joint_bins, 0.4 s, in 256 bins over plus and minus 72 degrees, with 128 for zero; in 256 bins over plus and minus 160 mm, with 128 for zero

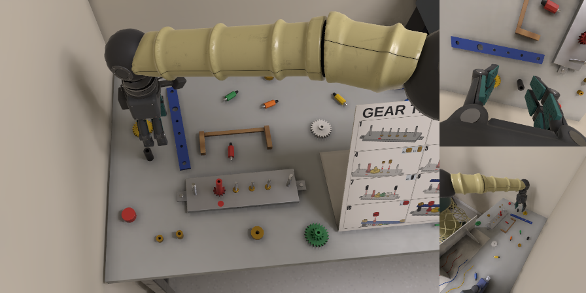R joints 103 -7 60 56 -60 -73 -20, 860 234 92, -1 -1 -100, -97 25 1, 64. Torso joints 605. Camera 392 237 829, 44 -14 -89, -34 -94 -2

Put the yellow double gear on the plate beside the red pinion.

117 114 128 94 129 119 112 147 126
